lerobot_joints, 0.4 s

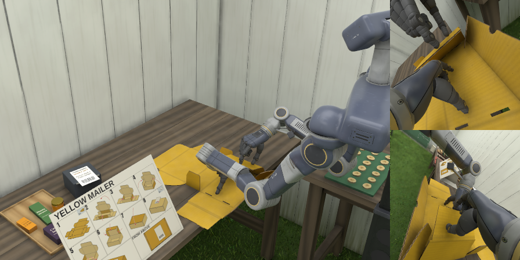R joints -7 16 14 87 52 -87 -73, 473 -62 910, 12 34 -93, 31 88 36, 34, tips 15 13 124, 15 81 125, 6 44 74, -10 40 66, -21 39 59. L joints -1 38 -20 48 50 -76 -81, 525 10 812, 1 -2 -100, 0 100 -2, 73, tips 16 15 121, 15 -103 124, 6 -44 74, -10 -40 66, -21 -39 60. Torso joints 650. Base. Camera -271 1228 1904, 54 -68 -50, -78 -62 0
{"right_j1.pos": -7.3, "right_j2.pos": 15.9, "right_j3.pos": 14.5, "right_j4.pos": 87.4, "right_j5.pos": 52.1, "right_j6.pos": -87.0, "right_j7.pos": -72.8, "right_grip.pos": 36, "right_thumb_x.pos": 14.9, "right_thumb_y.pos": 13.2, "right_thumb_z.pos": 124.1, "right_index_x.pos": 15.3, "right_index_y.pos": 81.3, "right_index_z.pos": 125.4, "right_middle_x.pos": 6.2, "right_middle_y.pos": 43.8, "right_middle_z.pos": 74.1, "right_ring_x.pos": -9.8, "right_ring_y.pos": 40.2, "right_ring_z.pos": 66.1, "right_little_x.pos": -21.0, "right_little_y.pos": 39.1, "right_little_z.pos": 59.2, "left_j1.pos": -1.1, "left_j2.pos": 38.1, "left_j3.pos": -19.7, "left_j4.pos": 48.4, "left_j5.pos": 49.9, "left_j6.pos": -76.0, "left_j7.pos": -80.8, "left_grip.pos": 77, "left_thumb_x.pos": 16.1, "left_thumb_y.pos": 14.8, "left_thumb_z.pos": 120.8, "left_index_x.pos": 15.1, "left_index_y.pos": -103.5, "left_index_z.pos": 124.2, "left_middle_x.pos": 6.2, "left_middle_y.pos": -43.8, "left_middle_z.pos": 74.3, "left_ring_x.pos": -10.0, "left_ring_y.pos": -40.2, "left_ring_z.pos": 65.9, "left_little_x.pos": -21.5, "left_little_y.pos": -39.4, "left_little_z.pos": 60.1, "t1.pos": 650.0, "forward.pos": 0.0, "left.pos": 0.0, "turn_left.pos": 0.0}

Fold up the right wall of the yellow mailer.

{"right_j1.pos": -6.1, "right_j2.pos": 18.2, "right_j3.pos": 14.1, "right_j4.pos": 95.0, "right_j5.pos": 49.9, "right_j6.pos": -94.6, "right_j7.pos": -65.6, "right_grip.pos": 41, "right_thumb_x.pos": 15.0, "right_thumb_y.pos": 8.6, "right_thumb_z.pos": 124.3, "right_index_x.pos": 15.3, "right_index_y.pos": 81.3, "right_index_z.pos": 125.4, "right_middle_x.pos": 6.3, "right_middle_y.pos": 43.7, "right_middle_z.pos": 74.9, "right_ring_x.pos": -9.9, "right_ring_y.pos": 39.9, "right_ring_z.pos": 66.8, "right_little_x.pos": -20.7, "right_little_y.pos": 39.1, "right_little_z.pos": 59.2, "left_j1.pos": -1.5, "left_j2.pos": 38.1, "left_j3.pos": -20.0, "left_j4.pos": 46.1, "left_j5.pos": 49.3, "left_j6.pos": -75.1, "left_j7.pos": -81.8, "left_grip.pos": 61, "left_thumb_x.pos": 17.1, "left_thumb_y.pos": 7.9, "left_thumb_z.pos": 122.9, "left_index_x.pos": 16.5, "left_index_y.pos": -90.9, "left_index_z.pos": 126.9, "left_middle_x.pos": 6.2, "left_middle_y.pos": -43.8, "left_middle_z.pos": 73.7, "left_ring_x.pos": -10.0, "left_ring_y.pos": -40.3, "left_ring_z.pos": 65.7, "left_little_x.pos": -21.2, "left_little_y.pos": -39.4, "left_little_z.pos": 60.3, "t1.pos": 649.0, "forward.pos": -0.1, "left.pos": -0.2, "turn_left.pos": 0.0}
